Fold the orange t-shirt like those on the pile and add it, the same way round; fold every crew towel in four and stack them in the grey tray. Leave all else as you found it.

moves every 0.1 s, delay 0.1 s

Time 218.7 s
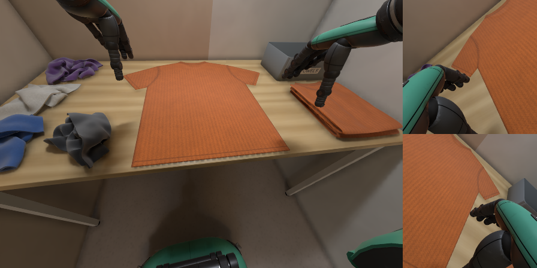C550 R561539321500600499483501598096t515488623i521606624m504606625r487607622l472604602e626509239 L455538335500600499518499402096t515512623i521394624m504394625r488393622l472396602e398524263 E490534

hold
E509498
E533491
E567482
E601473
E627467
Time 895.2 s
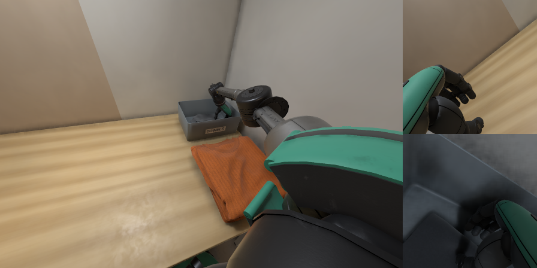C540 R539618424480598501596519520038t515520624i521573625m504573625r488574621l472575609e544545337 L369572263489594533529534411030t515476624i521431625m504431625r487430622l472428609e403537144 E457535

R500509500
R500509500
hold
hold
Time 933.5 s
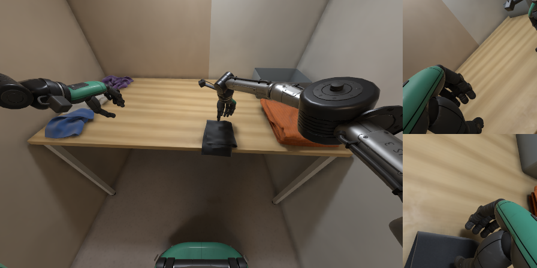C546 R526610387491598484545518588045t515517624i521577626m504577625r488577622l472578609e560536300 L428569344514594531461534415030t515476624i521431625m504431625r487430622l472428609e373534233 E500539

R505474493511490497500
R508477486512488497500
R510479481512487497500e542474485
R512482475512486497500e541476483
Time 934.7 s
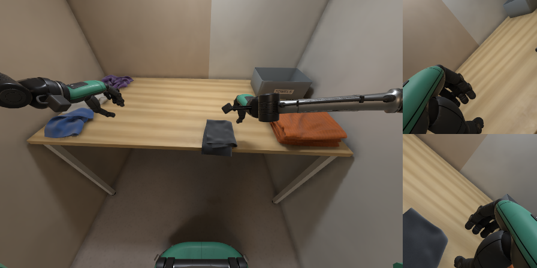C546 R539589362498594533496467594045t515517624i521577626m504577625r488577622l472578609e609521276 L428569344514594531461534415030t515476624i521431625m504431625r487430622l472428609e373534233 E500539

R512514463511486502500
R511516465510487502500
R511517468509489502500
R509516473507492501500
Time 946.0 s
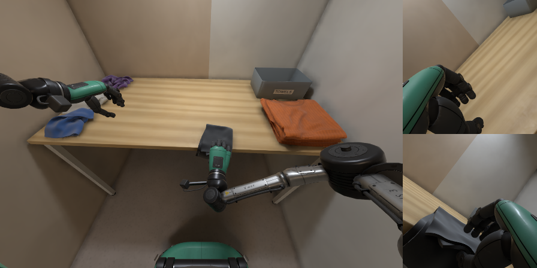C546 R516617337512564576510423564030t515524624i521569625m504570625r488570621l472572609e583566287 L428569344514594531461534415030t515476624i521431625m504431625r487430622l472428609e373534233 E500539

R504499507502500500500
R505498511503500500500
R505498513
R504497513e499494503
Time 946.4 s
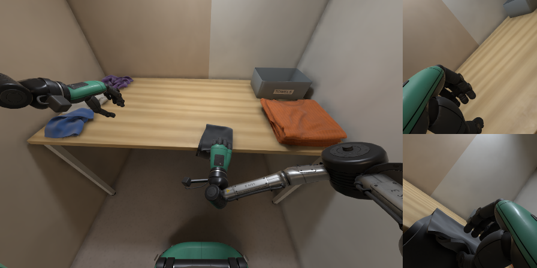C546 R517617340512562578510422561030t515524624i521569625m504570625r488570621l472572609e584566287 L428569344514594531461534415030t515476624i521431625m504431625r487430622l472428609e373534233 E500539

R502497511
R500498506
hold
hold
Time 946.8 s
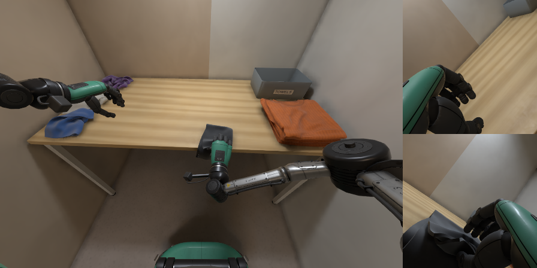C546 R518616344512562578510422561031t515524624i521569625m504570625r488570621l472572609e584564288 L428569344514594531461534415030t515476624i521431625m504431625r487430622l472428609e373534233 E500539

hold
hold
hold
R500501499t500502500i500498500m500499500r500498500l500497500
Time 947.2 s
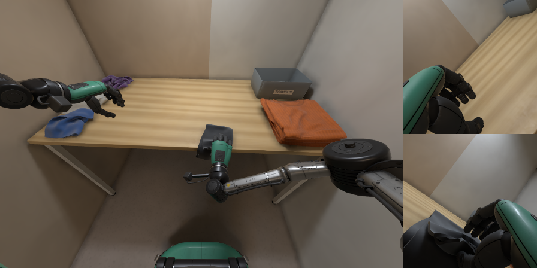C546 R518616344512562578510422561031t515524624i521569625m504570625r488570621l472572609e584564288 L428569344514594531461534415030t515476624i521431625m504431625r487430622l472428609e373534233 E500539

R500502499501500499500t500504500i500495500m500496500r500495500l501495500
R500503498t500504500l501495500
R500503498500500500500t500504500i500495500m500496500r500495500l500495500
R500502498t500504500i500495500m500496500r500495500l500495500
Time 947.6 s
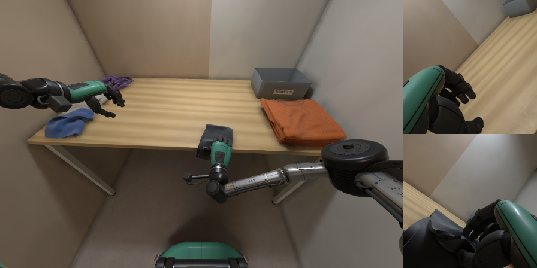C546 R518617343512561578509421561023t515528624i521565625m504566625r488565621l473567609e583564288 L428569344514594531461534415030t515476624i521431625m504431625r487430622l472428609e373534233 E500539

R499502498i500495500m500496500r500495500l500495500
R499502498t500503500i500495500m500496500r500495500l500495500
R500503498t500503500i500495500m500496500r500495500l500495500
R500502498t500504500i500495500m500496500r500495500l500495500
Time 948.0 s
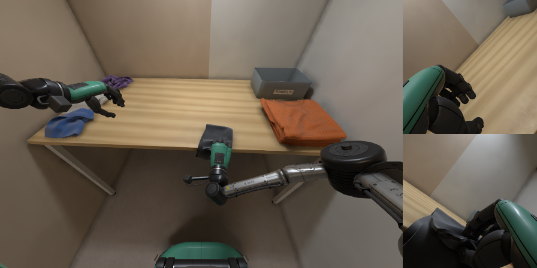C546 R518618343512562578509421561013t515532624i521559626m504562625r488559622l472561609e583565287 L428569344514594531461534415030t515476624i521431625m504431625r487430622l472428609e373534233 E500539

R500502498i500494500m500496500r500495500l500495500
Rt500504500i500494500m500496500r500495500l500495500
Rt500504500i500494499m500495500r500495500l500494500
Rt500505500i500493498m500495500r500495500l500494500
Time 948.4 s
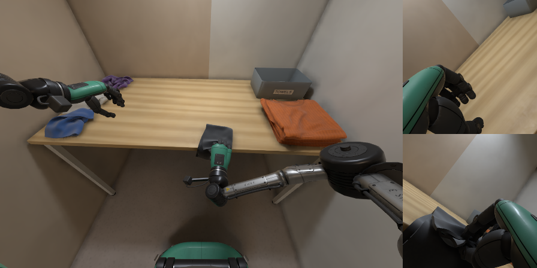C546 R518619342512562578509421561006t515534625i521554626m504557625r488553622l472555609e583566287 L428569344514594531461534415030t515476624i521431625m504431625r487430622l472428609e373534233 E500539

Rt500506500i500493498m500495500r500495500
Rt500502499i500498499m500494499
Ri499498499m500494499
Rm500493499
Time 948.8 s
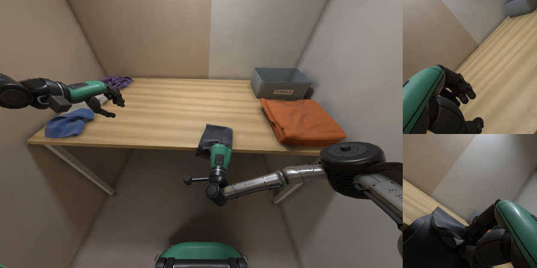C546 R518619342512562578509421561003t515534626i522553626m504553626r488548622l472550609e583566287 L428569344514594531461534415030t515476624i521431625m504431625r487430622l472428609e373534233 E500539

Rt501514497i499493498m500498499
Rt503530489i498484494m501494496
Rt506544478i498477489m501490493
Rt507546473i498474486m501487492
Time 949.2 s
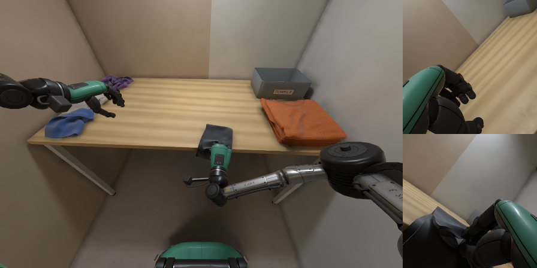C546 R518619342512562578509421561002t515535625i520552626m504552626r488547622l472549609e583566287 L428569344514594531461534415030t515476624i521431625m504431625r487430622l472428609e373534233 E500539

Ri500473486
hold
hold
hold
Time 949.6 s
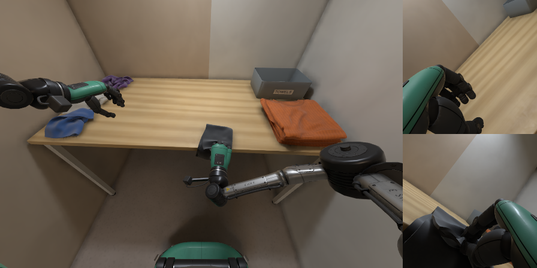C546 R518619342512562578509421561000t515538624i521552626m506552626r488547622l472549609e583566287 L428569344514594531461534415030t515476624i521431625m504431625r487430622l472428609e373534233 E500539

Rt506543474
hold
hold
hold
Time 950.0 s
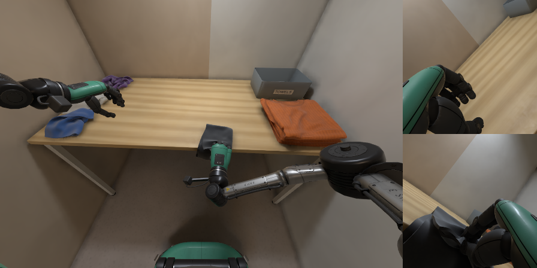C546 R518619342512562578509421561000t515538624i521552626m506552626r488547622l472549609e583566287 L428569344514594531461534415030t515476624i521431625m504431625r487430622l472428609e373534233 E500539

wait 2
R500499501
R500497501499500500500
R500495501
R500492502498500500500
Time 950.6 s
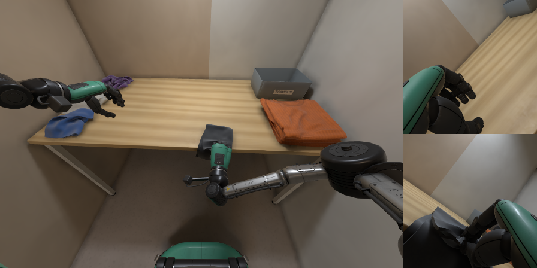C546 R518618342512562577509422562000t515538624i521552626m506552626r488547622l472549609e583565287 L428569344514594531461534415030t515476624i521431625m504431625r487430622l472428609e373534233 E500539

R500489503497500501500
R500486503496499501500
R501484504495499501500
R500481505494499501500e509484502
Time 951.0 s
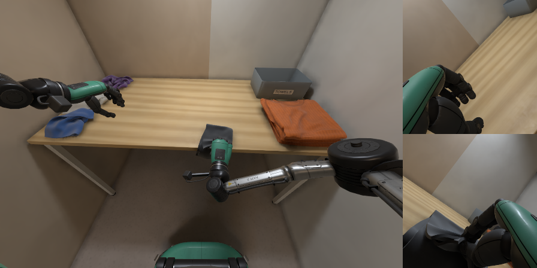C546 R518614343511566574510425565000t515538624i521552626m506552626r488547622l472549609e586563287 L428569344514594531461534415030t515476624i521431625m504431625r487430622l472428609e373534233 E500539

R500479507493499501500e509482503
R500478508493499501500e509482502
R500478510493499501500
R500476512493499501500
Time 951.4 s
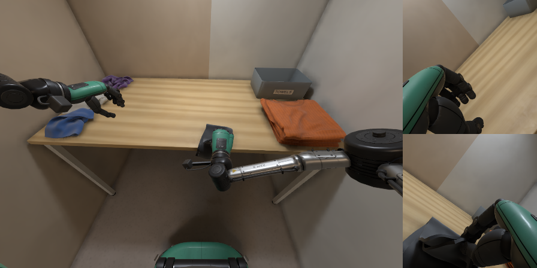C546 R518607345509572569510431572000t515538624i521552626m506552626r488547622l472549609e589556288 L428569344514594531461534415030t515476624i521431625m504431625r487430622l472428609e373534233 E500539

R500477514493499501500
R500477516494499501500
R499478518494499501500
R499479518493499501500e502483503
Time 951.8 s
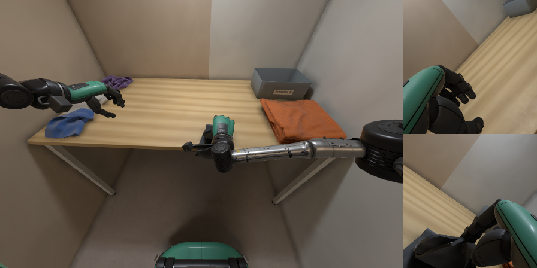C546 R517597352507579561510439578000t515538624i521552626m506552626r488547622l472549609e592551288 L428570344514594531461534415030t515476624i521431625m504431625r487430622l472428609e373534233 E500539

R499481519493499501500
R499481519494498501500
R499483520494498500500
R499484520494499500500
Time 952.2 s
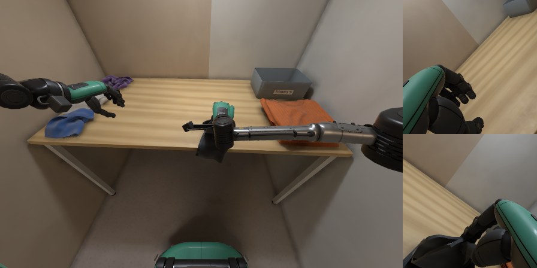C546 R517589359505585553509447584000t515538624i521552626m506552626r488547622l472549609e593545289 L428569344514594531461534415030t515476624i521431625m504431625r487430622l472428609e373534233 E500539

R499485521495499501500
R499486522495499501500e495489504
R499486523495499501500e493488505
R499486523494499501500
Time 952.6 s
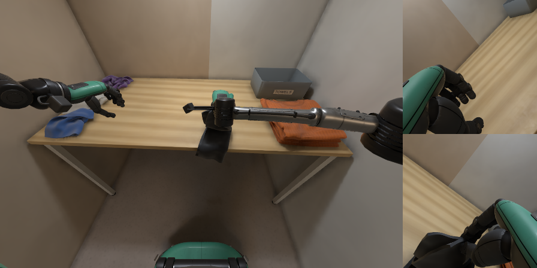C546 R516585367504588547508453588000t515538624i521552626m506552626r488547622l472549609e591541291 L428569344514594531461534415030t515476624i521431625m504431625r487430622l472428609e373534233 E500539

R499488523494499501500
R499489524495499501500
R498490524496498500500
R499490524496499500500
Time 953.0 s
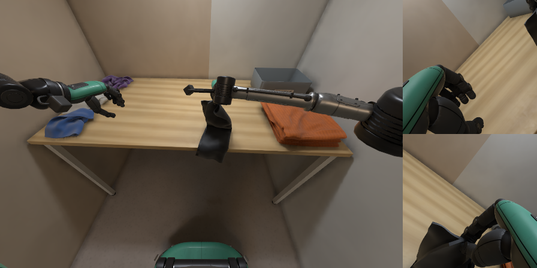C546 R515579378503592539507461592000t515538624i521552626m506552626r488547622l472549609e587537293 L428569344514594531461534415030t515476624i521431625m504431625r487430622l472428609e373534233 E500539

R499491523497499500500
R499492523497499501500e486493506
R499493521
R499494519498500500500
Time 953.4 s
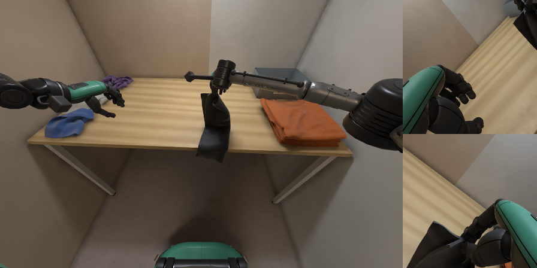C546 R515576387502594534505466594000t515538624i521552626m506552626r488547622l472549609e582535295 L428569344514594531461534415030t515476624i521431625m504431625r487430622l472428609e373534233 E500539

R499495516498500500500
R499496513
R500497510499499500500
R500498508
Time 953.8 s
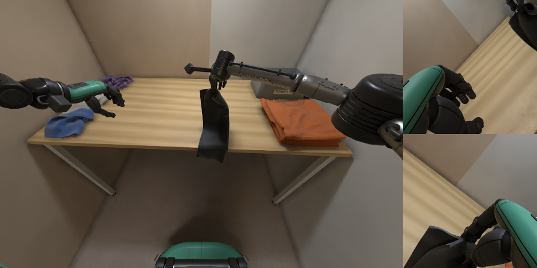C546 R514574393502595532505468595000t515538624i521552626m506552626r488547622l472549609e577534297 L428569344514594531461534415030t515476624i521431625m504431625r487430622l472428609e373534233 E500539

R500498506
R500498504
hold
hold
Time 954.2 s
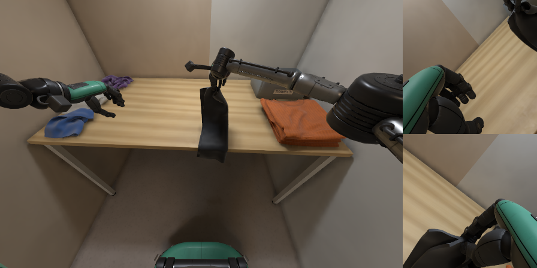C546 R514574396502595531505469595000t515538624i521552626m506552626r488547622l472549609e574534298 L428569344514594531461534415030t515476624i521431625m504431625r487430622l472428609e373534233 E500539

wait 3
R500500499
R500500497 B502500500
R500500494 B505500500
R500500492 B508500500
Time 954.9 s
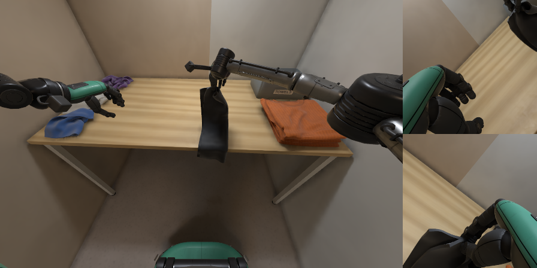C546 R514574395502595531505469595000t515538624i521552626m506552626r488547622l472549609e575534298 L428569344514594531461534415030t515476624i521431625m504431625r487430622l472428609e373534233 E500539

R500501491 B510500500
R500500489499500500500 B512500500
R500499486 B514500500
R500499484e509496497 B515500500
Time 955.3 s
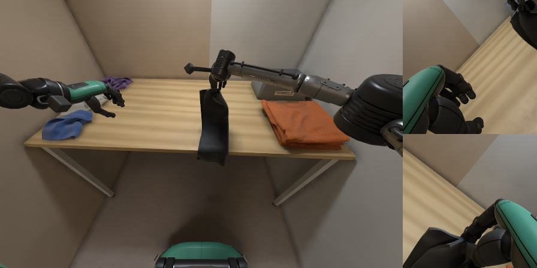C546 R514574391502595531505469595000t515538624i521552626m506552626r488547622l472549609e578534296 L428569344514594531461534415030t515476624i521431625m504431625r487430622l472428609e373534233 E500539

R500500484 B516500500
R500500485 B516500500
R500501485 B516500500
R500500486 B514500500
